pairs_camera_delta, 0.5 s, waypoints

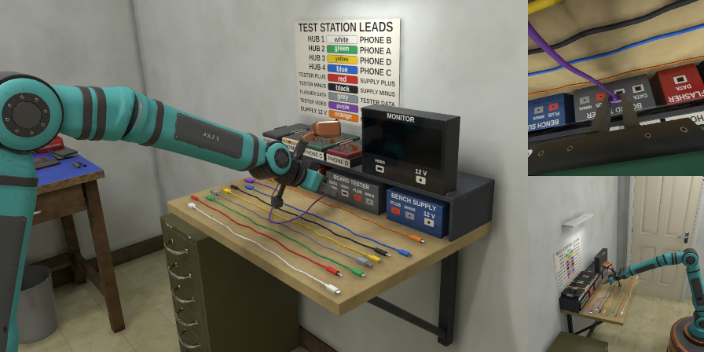R 169 38 1307, 71 33 63, -59 -23 78, 19. Camera 535, -7 -94 -33

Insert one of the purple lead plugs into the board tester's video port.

position x=+19 y=+10 z=+22 rotation rx=+0.4 ry=-0.3 rz=-0.8 grip=-19
